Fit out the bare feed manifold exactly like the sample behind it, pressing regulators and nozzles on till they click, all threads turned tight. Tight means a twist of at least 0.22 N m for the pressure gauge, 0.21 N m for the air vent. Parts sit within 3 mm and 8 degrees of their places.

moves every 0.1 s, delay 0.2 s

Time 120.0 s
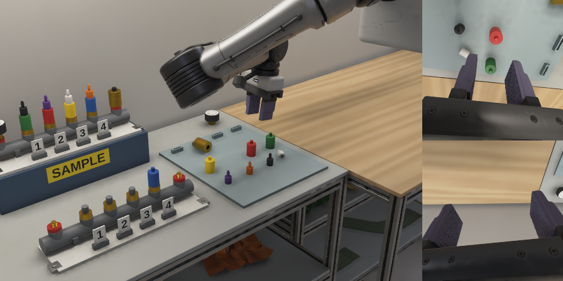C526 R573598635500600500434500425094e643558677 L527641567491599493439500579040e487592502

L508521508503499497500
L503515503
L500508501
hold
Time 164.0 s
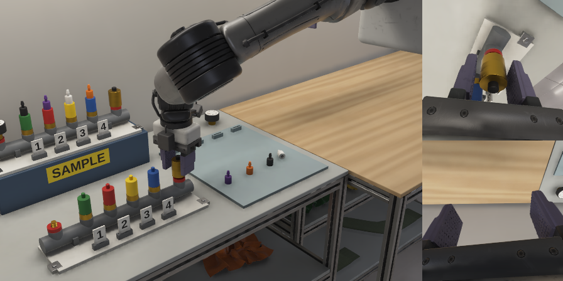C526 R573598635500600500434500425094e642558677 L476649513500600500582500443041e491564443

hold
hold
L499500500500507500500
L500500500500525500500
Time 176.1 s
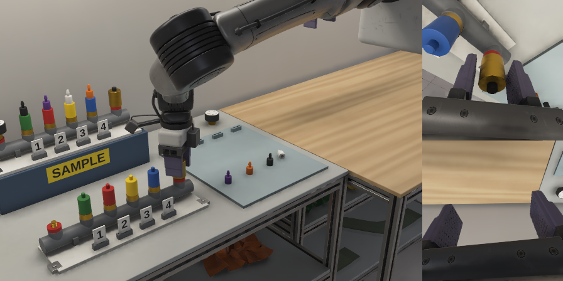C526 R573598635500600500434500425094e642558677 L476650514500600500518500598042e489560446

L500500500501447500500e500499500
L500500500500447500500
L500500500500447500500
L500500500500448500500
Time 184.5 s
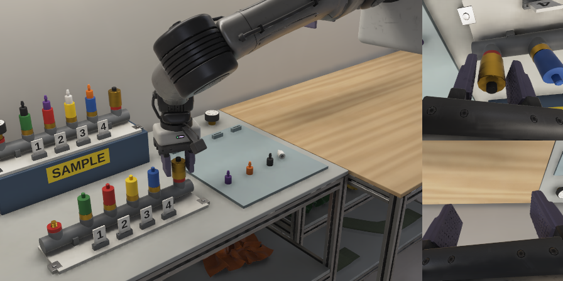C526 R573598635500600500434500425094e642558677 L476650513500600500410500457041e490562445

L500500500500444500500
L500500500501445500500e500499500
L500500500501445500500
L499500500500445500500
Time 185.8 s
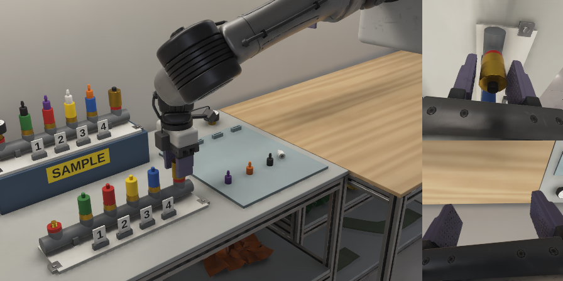C526 R573598635500600500434500425094e642558677 L476651513500600500557500418041e491564444

hold
hold
hold
L500500500500501500500
L500500500500515500500
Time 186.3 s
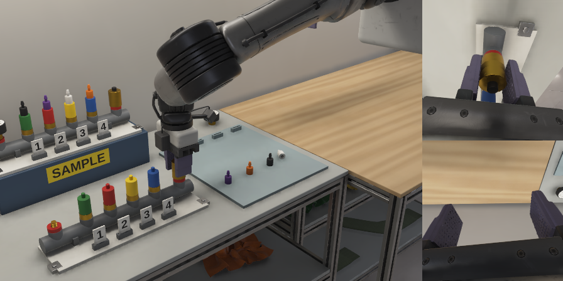C526 R573598635500600500434500425094e642558677 L476651513500600500557500418031e491564444

L500500500500534500500
L500500500500546500500
L500500500500551500500
L500500500500553500500
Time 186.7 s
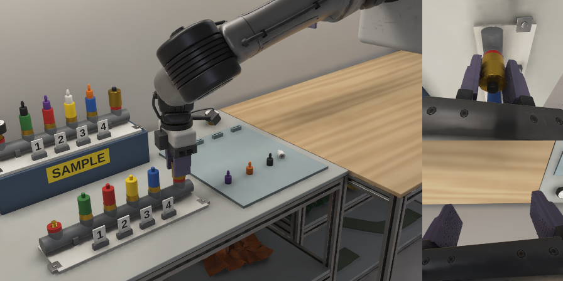C526 R573598635500600500434500425094e642558677 L476651513500600500536500407030e491564444

L500500500500554500500e497496502
L500500500500555500500
L500500500500554500500
L500500500500554500500
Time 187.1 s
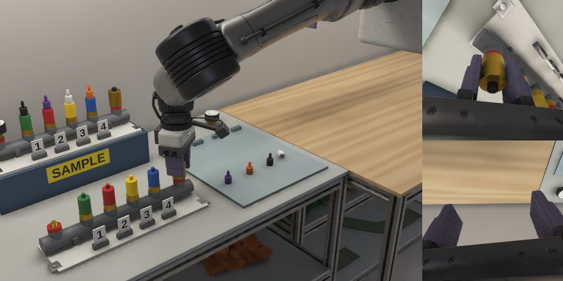C526 R573598635500600500434500425094e642558677 L476651513500600500462500407030e491563444

L500500500500554500500
L500500500500554500500
L500500500500554500500
L499500500500554500500
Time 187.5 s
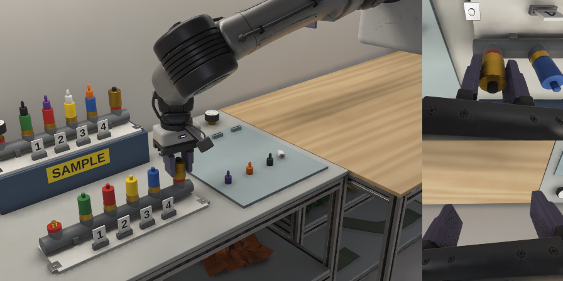C526 R573598635500600500434500425094e642558677 L476651514500600500408500461030e490563445

L499500500500555500500
L499500500500554500500e498496501
L499500500500554500500
L499500500500554500500
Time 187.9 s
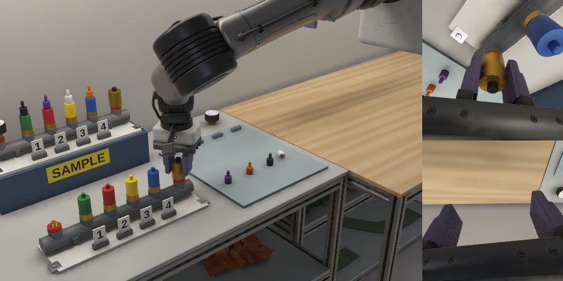C526 R573598635500600500434500425094e642558677 L476651514500600500408500538030e490562445

L499500500500554500500
L499500500500548500500
L499500500500541500500
L499500500500531500500
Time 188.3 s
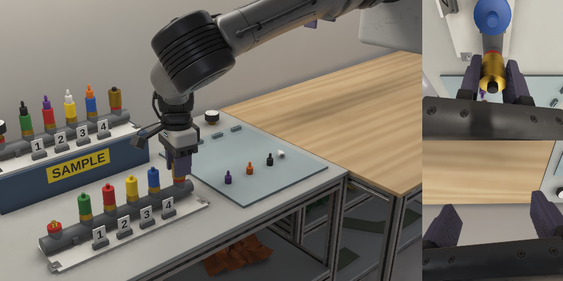C526 R573598635500600500434500425094e642558677 L476651513500600500461500592030e489561445

L499500500500521500500
L499500500500516500500
L499500500500514500500
L499500500500514500500
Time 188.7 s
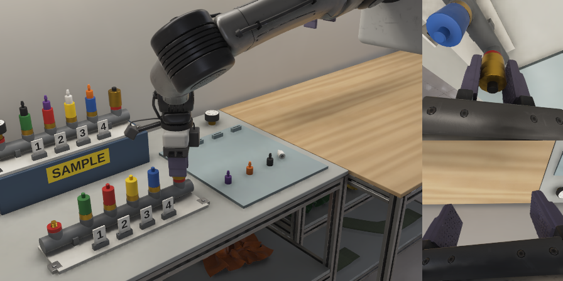C526 R573598635500600500434500425094e642558677 L476651513500600500507500600030e489561446

L499500500500514500500
L499500500500512500500
L499500500500508500500
L499500500500506500500e498497502
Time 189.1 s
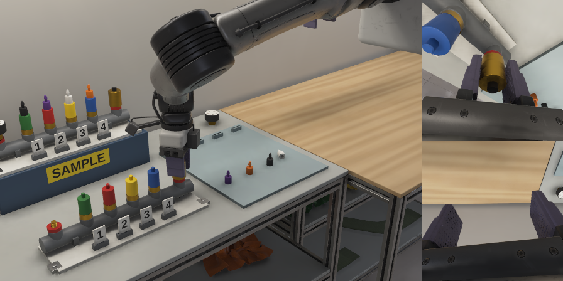C526 R573598635500600500434500425094e642558677 L476651513500600500527500596030e489561446

L499500500500507500500
L499500500500499500500
hold
hold
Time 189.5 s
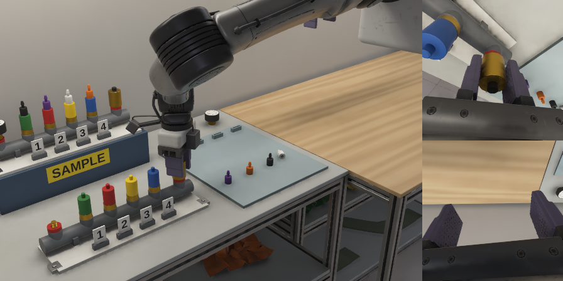C526 R573598635500600500434500425094e642558677 L476651513500600500534500594030e488560446

hold
hold
L500500500500498500529
hold
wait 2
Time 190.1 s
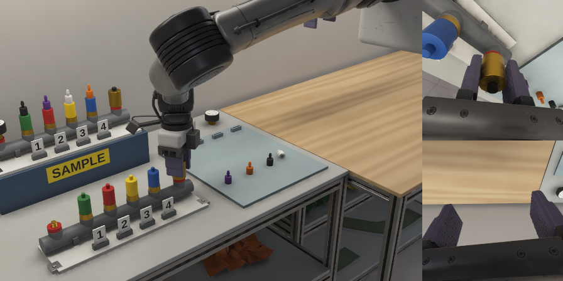C526 R573598635500600500434500425094e642558677 L476651513500600500533500594030e488560446

hold
hold
hold
hold
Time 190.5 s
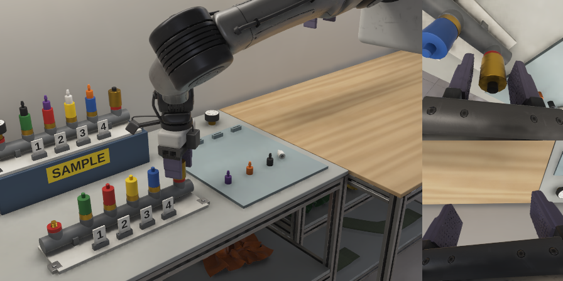C526 R573598635500600500434500425094e642558677 L476651513500600500532500595053e488560446

L500494500
L500480500
L500468504500496500500
L502464514500486500500
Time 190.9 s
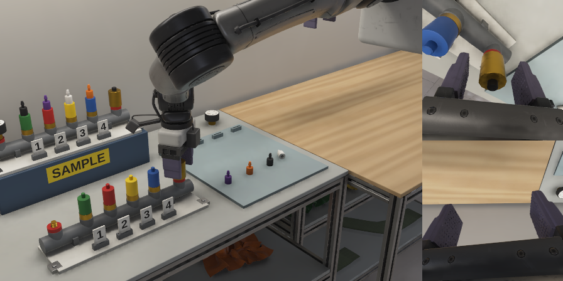C526 R573598635500600500434500425094e642558677 L477649513500600500532500595059e488560446

L504469525500477500500
L506478531500472500500
L506487533500470500500
L506492532500470500500
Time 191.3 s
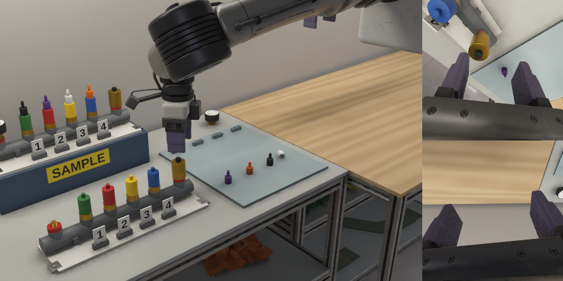C526 R573598635500600500434500425094e642558677 L477635520500600500509500600059e488556445

L505495532500470500500
L505497532500469500500
L506498532500469500500
L506498532500469500500
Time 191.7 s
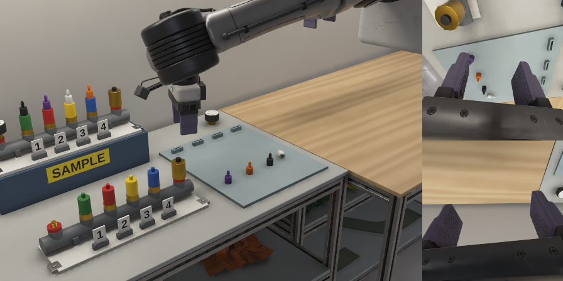C526 R573598635500600500434500425094e642558677 L480632534500600500466500594059e484562455

L506499532500470500500
L506500532500470500500
L505501532500470500500
L506502532501469500500
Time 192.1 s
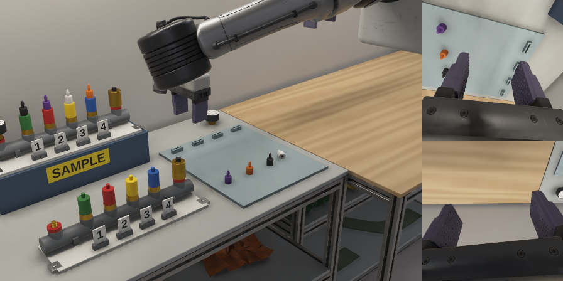C526 R573598635500600500434500425094e642558677 L482631547500600499429501570059e480568466

L506503532501469500500
L506503532500470500500
L505504532500470500500
L505504532500469500500
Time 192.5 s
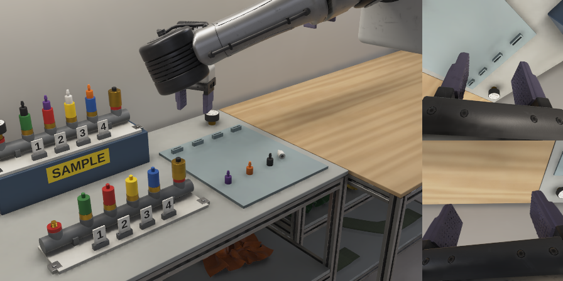C526 R573598635500600500434500425094e642558677 L485632561500600500405500532059e479575478

L506505531500469500500
L506505532500470500500
L506506532500470500500
L506507532500470500500
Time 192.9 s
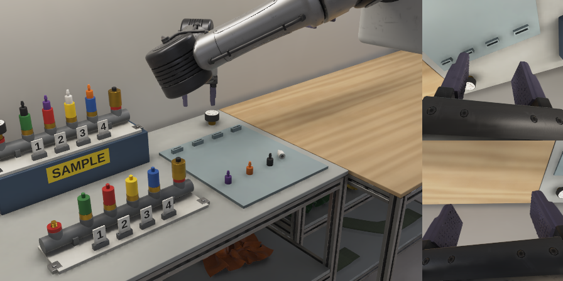C526 R573598635500600500434500425094e642558677 L487634574500600500401500488059e480581492

L505507532500470500500
L506508532500469500500e509510531
L506509532500469501500
L505509532500470501500
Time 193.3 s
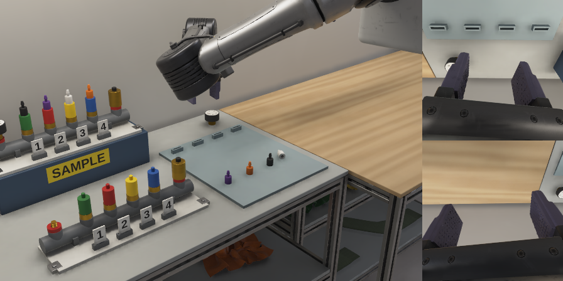C526 R573598635500600500434500425094e642558677 L489637586501600500413500451059e484587505

L506511532500470500500
L506513532501470500500
L506515531501470500500
L505516530500471500500
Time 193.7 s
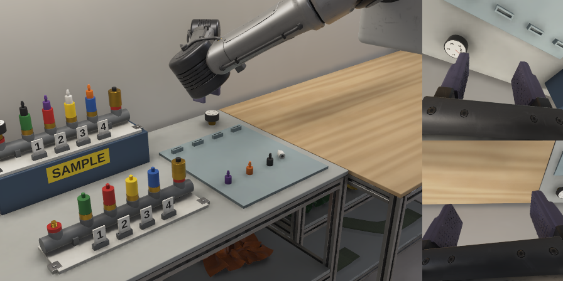C526 R573598635500600500434500425094e642558677 L491642602500600499447500415059e489592519

L505518528500473500500
L504520525500477501500
L504521519500482501500
L502520511500489500500
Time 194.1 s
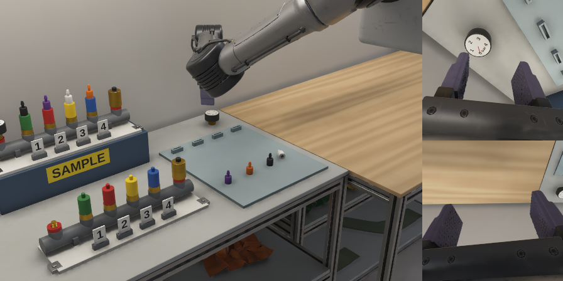C526 R573598635500600500434500425094e642558677 L494649614501600500485500401059e497596531

L501515505501494500500
L500508502
hold
hold
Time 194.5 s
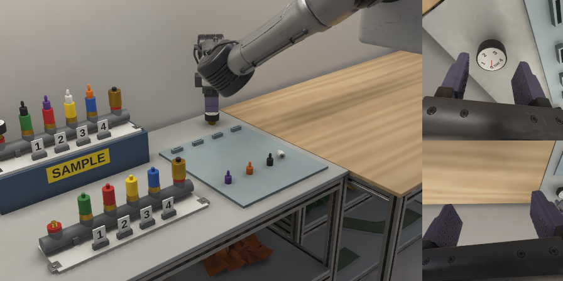C526 R573598635500600500434500425094e642558677 L495656619500600500501500400059e503598538

hold
L499511499500501500500
L499522499500502500500
L501524500e506503505
L501518501
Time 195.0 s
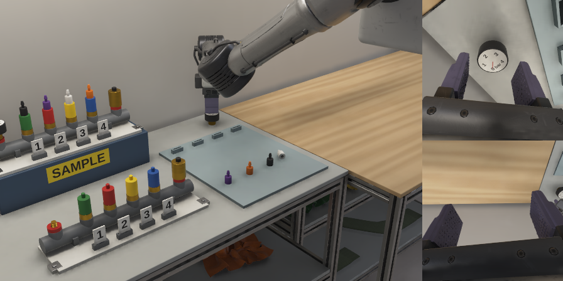C526 R573598635500600500434500425094e642558677 L494658619500600500500500400059e504599538

L500509501
hold
hold
hold
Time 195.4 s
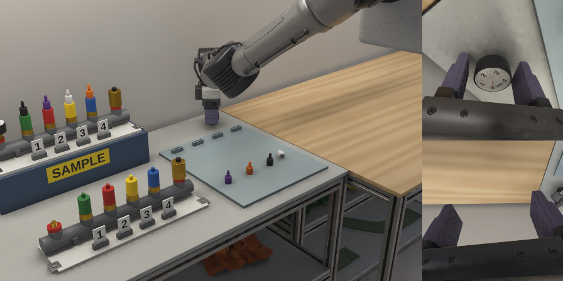C526 R573598635500600500434500425094e642558677 L494666619500600500499500400059e506600540

L499500500500500500460
L499500500500500500460
L500500500500500500460
L500500500500500500460
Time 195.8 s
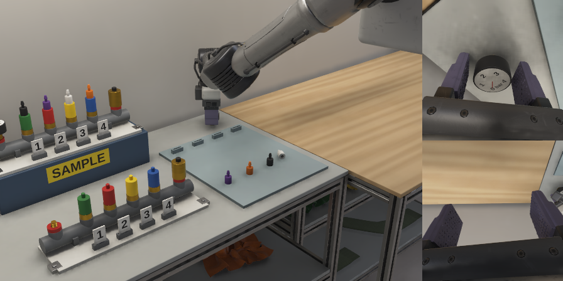C526 R573598635500600500434500425094e642558677 L494666619500600500499500400059e506600540

L500500500500500500460
L500500500500500500490
L500498499500500500490
L498486495500499500490
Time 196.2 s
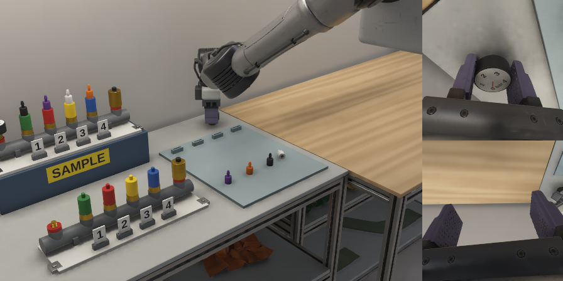C526 R573598635500600500434500425094e642558677 L494666619500600500499500400043e506600540

L494473489500498500500
L486468476500496500500
L480469463500494500500
L478474455499493500500
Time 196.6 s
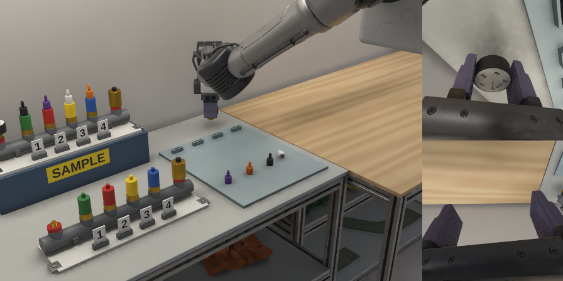C526 R573598635500600500434500425094e643558677 L493658616500600500501500400043e503599536

L477477453499493500500e477493453
L476480452500492500500
L475482451500492500500
L475484450499492499500
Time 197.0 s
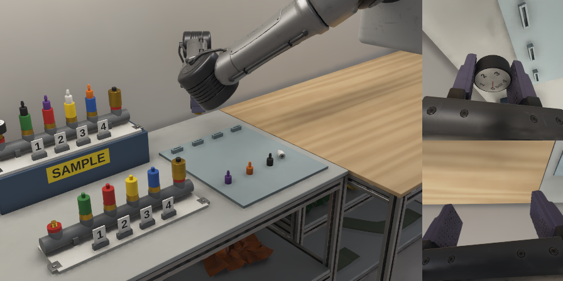C526 R573598635500600500434500425094e642558677 L484647597499600500511500401043e493598518

L475485451499492499500
L475487451500492500500
L475488451500492500500e493485454
L475489450500491500500e494483455
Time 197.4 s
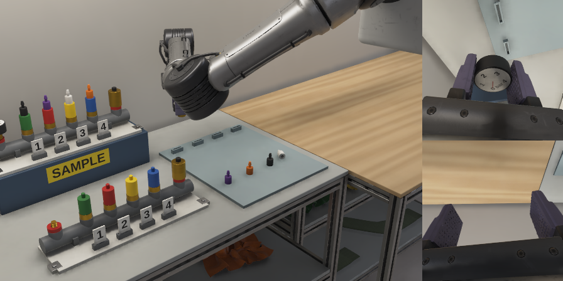C526 R573598635500600500434500425094e643558677 L473640576500600500522500403043e488595498

L474488450500491500500e496482456
L475490450500492500500e499482457
L475491450499492500500
L474492450499492500500
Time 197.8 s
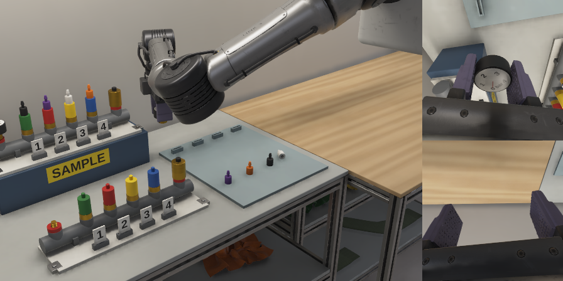C526 R573598635500600500434500425094e642559677 L463636555500600500534500406043e486588479

L474492450500492500500
L474493449500492500500
L474494449500491500500
L474495449500491500500
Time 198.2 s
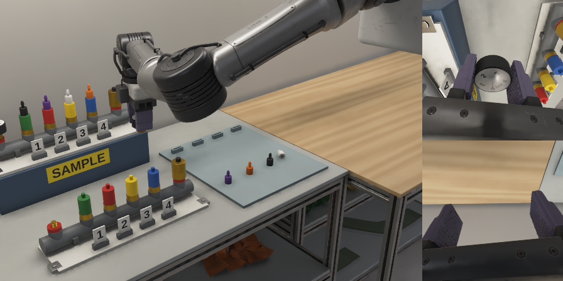C526 R573598635500600500434500425094e642558677 L452632534500600500545500411043e487580462

L475497449500492500500
L474498449500492500500
L474499449500492500500
L474500449500492500500
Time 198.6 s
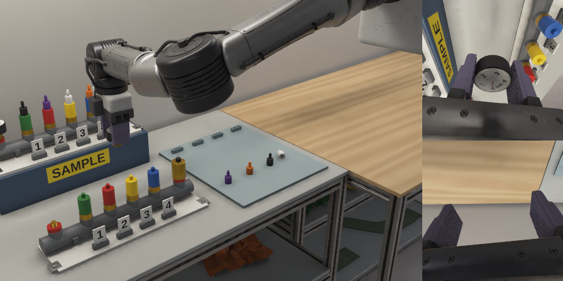C526 R573598635500600500434500425094e642558677 L441631512500600500556500417043e490571449

L475502449499491500500
L475505450499491500500
L475509451500492501500
L476513453500493501500
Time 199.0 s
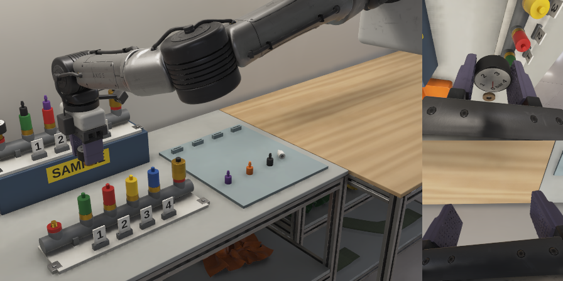C526 R573598635500600500434500425094e642558677 L430631491501600500566499425043e492564442

L478517456500493500500
L483522466500494500500
L488525476499496500500e497513511
L493524487499498501500
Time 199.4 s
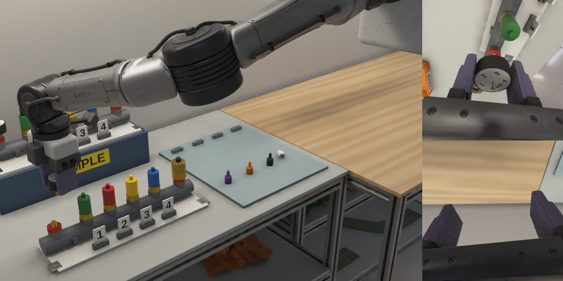C526 R573598635500600500434500425094e642558677 L421637471501600500574500432043e493564442

L496518495
L499511499
hold
hold
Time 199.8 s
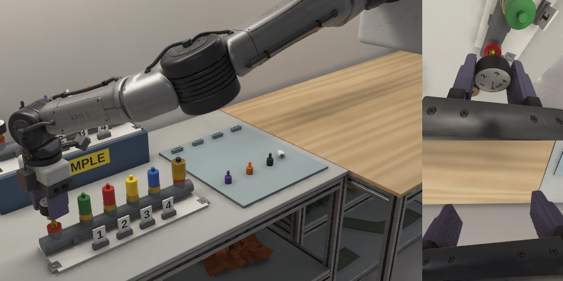C526 R573598635500600500434500425094e642558677 L418646466500600500575500434043e492570446

hold
L500501500500498499500
L500504500500496499500
L500505500500494500500
L500504501500490500500
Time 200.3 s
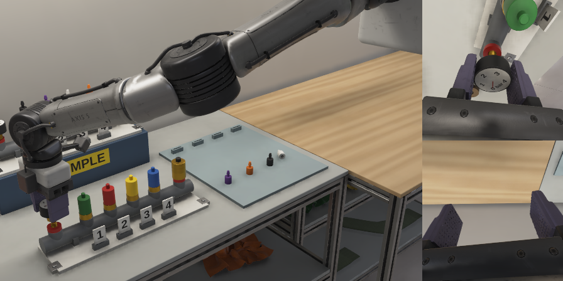C526 R573598635500600500434500425094e642558677 L418647466500600500576500435043e492570446

L500503500500484500500
L499502500500481500500
L500502500500480500500
L500502500500483500500
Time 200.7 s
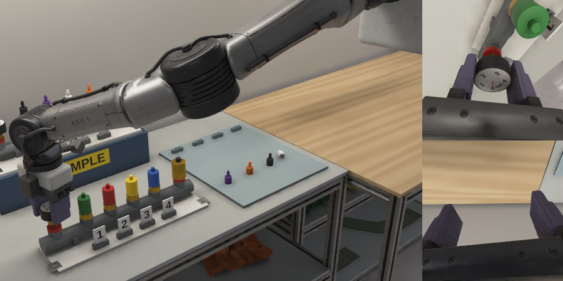C526 R573598635500600500434500425094e642558677 L418648466500600500585499447043e492572447

L500503500500486501500
L500502500500492500500
hold
hold
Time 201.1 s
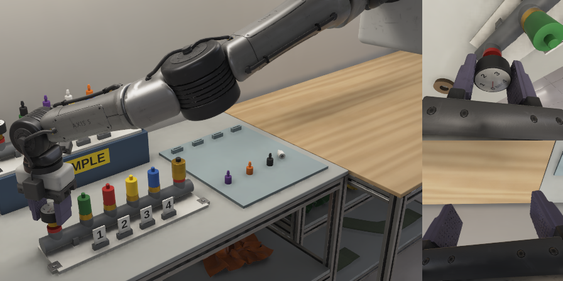C526 R573598635500600500434500425094e642558677 L418649466500600500595500468043e492573448

L500501500500517500500
L500501500500537500500
L500501500500551500500
L500501500500555500500
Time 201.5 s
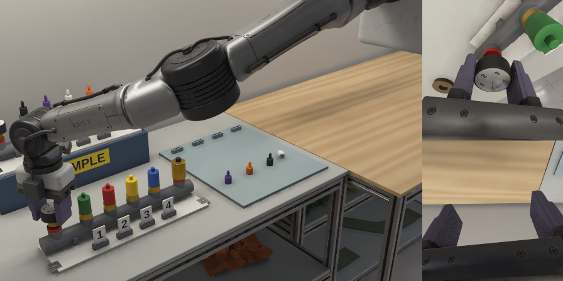C526 R573598635500600500434500425094e642558677 L418649466500600500593500463042e492573448

L500501500500556500500
L500501500500556500500
L500501500500556500500e498496500
L500501500500556500500
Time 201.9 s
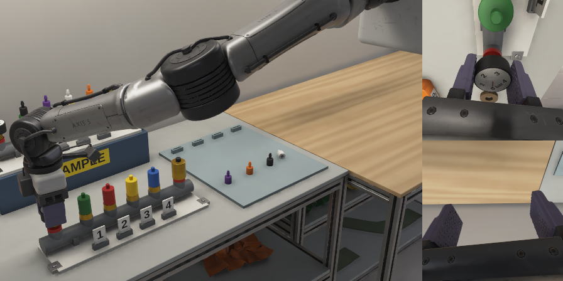C526 R573598635500600500434500425094e642558677 L418649466500600500542500409042e492573448

L500501500500556500500
L500501499500555500500
L500501499500556500500
L500501499500556500500
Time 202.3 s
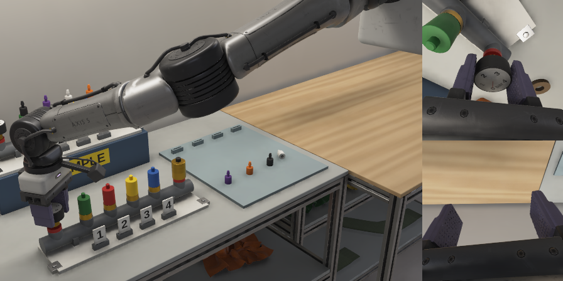C526 R573598635500600500434500425094e642558677 L418649466500600500463500407042e491572448

L500501499500556500500
L500501499500556500500
L500501499500556500500
L500501499500556500500
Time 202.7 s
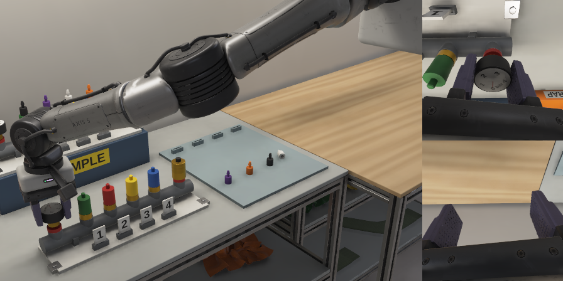C526 R573598635500600500434500425094e642558677 L418650466500600500407500463042e491572447

L500501499500555500500
L499501499500555500500
L499501499500556500500e498498502
L499501499500555500500
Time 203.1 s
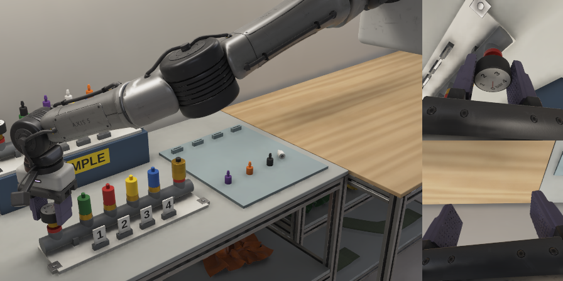C526 R573598635500600500434500425094e642558677 L418650466500600500409500542042e491572447

L499501499500549500500
L499501499500540500500
L499501499500524500500
hold
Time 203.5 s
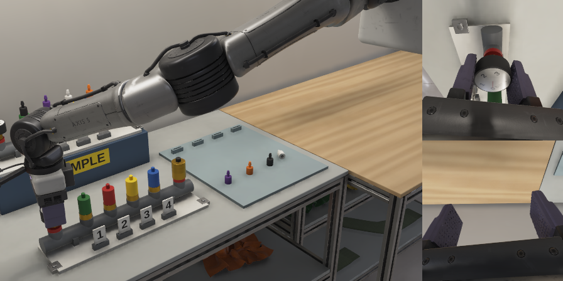C526 R573598635500600500434500425094e642558677 L418650466500600500464500593042e491571447

hold
hold
L500500500500500500500
hold
hold
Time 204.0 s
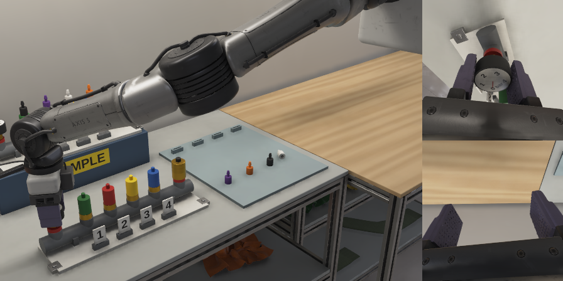C526 R573598635500600500434500425094e642558677 L418650466500600500485500599042e491571447

hold
L500500500500500500511
hold
hold
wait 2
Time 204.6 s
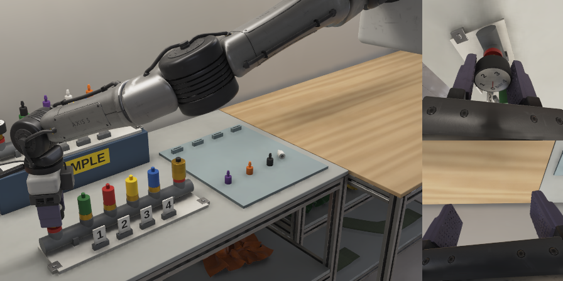C526 R573598635500600500434500425094e642558677 L418650466500600500485500599045e491571447

hold
L499500500500492500500
L499500500500474500500
L499501499500457500500
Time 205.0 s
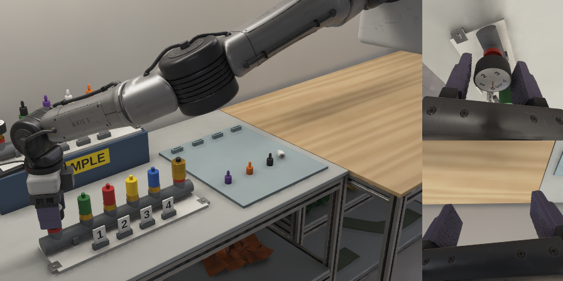C526 R573598635500600500434500425094e642558677 L418650466500600500484500599053e491571447

L500501499500448500500
L500500500500445500500
L500500500500444500500
L500500500500443500500
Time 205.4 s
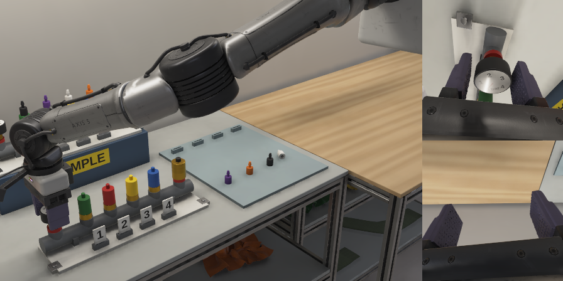C526 R573598635500600500434500425094e642558677 L418650466500600500429500571053e491572448

L501500500500443500500
L500500500500444500500
L500500500500444500500e499498500
L500500500500443500500
